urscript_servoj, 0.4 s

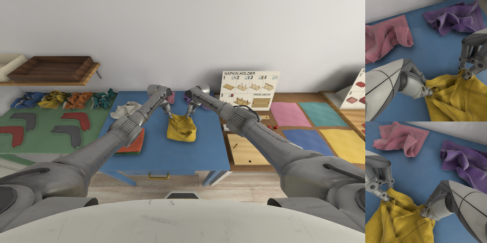R joints 55 13 -53 46 67 -70 46, 686 -33 816, -60 34 -72, 77 0 -64, 0, tips 17 42 136, 18 57 136, 7 49 68, -11 47 60. L joints 48 9 -26 47 44 -81 36, 685 86 816, -60 -34 -72, -77 -1 64, 0, tips 17 -40 136, 20 -58 136, 7 -48 68, -11 -47 60. Torso joints 840. Base. Head 0 54. Camera 131 0 1528, 58 0 -81, 0 -100 0
servoj([0.9675, 0.2227, -0.9272, 0.8114, 1.1616, -1.2235, 0.8103]) # right
rq_move(255) # right
set_thumb([0.017, 0.042, 0.136]) # right
set_index([0.018, 0.057, 0.136]) # right
set_middle([0.007, 0.049, 0.068]) # right
set_ring([-0.011, 0.047, 0.060]) # right
servoj([0.8410, 0.1502, -0.4532, 0.8197, 0.7696, -1.4142, 0.6312]) # left
rq_move(255) # left
set_thumb([0.017, -0.040, 0.136]) # left
set_index([0.020, -0.058, 0.136]) # left
set_middle([0.007, -0.048, 0.068]) # left
set_ring([-0.011, -0.047, 0.060]) # left
set_torso([0.840])
set_base([0.000, 0.000, 0.0000])
set_head([0.0014, 0.9433])

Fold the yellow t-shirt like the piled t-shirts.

servoj([0.9635, 0.2269, -0.9272, 0.8245, 1.1582, -1.2263, 0.8178]) # right
rq_move(254) # right
set_thumb([0.020, 0.065, 0.127]) # right
set_index([0.021, 0.036, 0.128]) # right
set_middle([0.007, 0.048, 0.068]) # right
set_ring([-0.011, 0.046, 0.060]) # right
servoj([0.8332, 0.1525, -0.4515, 0.8386, 0.7655, -1.4225, 0.6379]) # left
rq_move(254) # left
set_thumb([0.020, -0.065, 0.128]) # left
set_index([0.021, -0.036, 0.128]) # left
set_ring([-0.011, -0.046, 0.060]) # left
set_base([0.000, 0.000, 0.0003])
